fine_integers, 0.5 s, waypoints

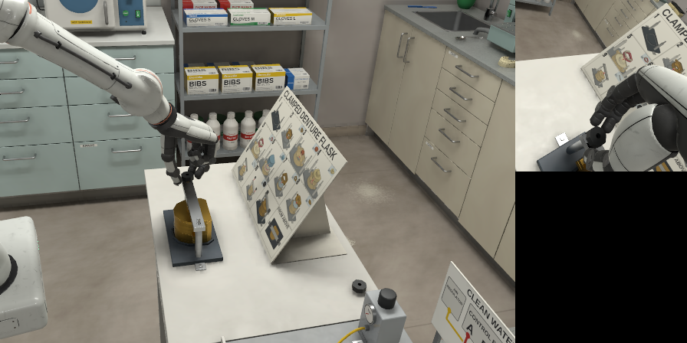R 547 162 129, 0 -2 -100, 92 39 -1, 35, tips 21 39 176, 33 94 178, 9 95 178, -14 57 94, -31 55 85. Base. Camera 225 -909 824, 37 77 -52, 91 -40 6
54661,16222,12921,17240,26148,-209,3468,2091,3860,17637,3343,9429,17761,913,9486,17790,-1390,5682,9401,-3063,5505,8502,0,0,0

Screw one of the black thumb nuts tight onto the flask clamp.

54833,16148,12919,8661,30163,-134,3495,2113,3907,17637,3341,9433,17759,910,9519,17746,-1395,5692,9412,-3018,5552,8462,9,9,3
